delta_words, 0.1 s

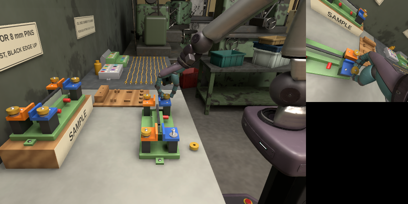R 61 311 708, 1 100 0, -97 1 26, 22, tips 15 29 124, 24 66 126, 7 66 125, -10 42 56, -22 41 51. Base. Camera 408, 0 44 90, 100 -1 0

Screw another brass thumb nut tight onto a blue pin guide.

R left 1 near 2 cw 11 close 15t504511497i499492498m500494498r500500500l500500500 B500500500
